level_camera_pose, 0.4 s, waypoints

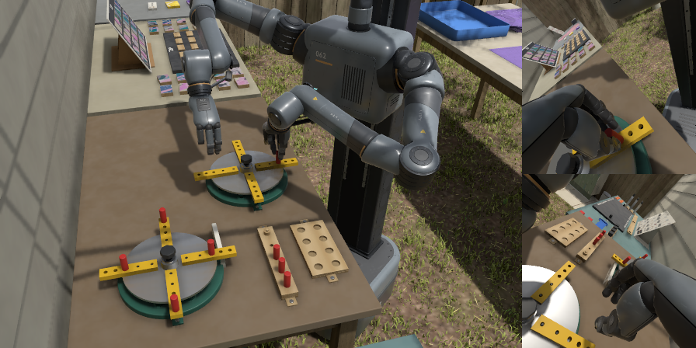R -133 703 1114, 0 100 0, 24 0 -97, 31, tips 17 23 124, 26 71 125, 6 70 125, -13 40 67. L 55 780 1199, 3 100 0, 26 0 -97, 14, tips 16 -30 124, 25 -60 126, 6 -62 125, -14 -43 56. Base. Camera 871, 0 58 81, 100 0 0
R467676529500600500524500403031t500500500i500500500m500500500r500500500 L514695550503600500526500403014t500500500i500500500m500500500r500500500 B500500500

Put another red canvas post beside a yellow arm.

R467676528500600500524500403032m500499500 L516681547503600500526500403014t501498499i500498499m500501500r500503509
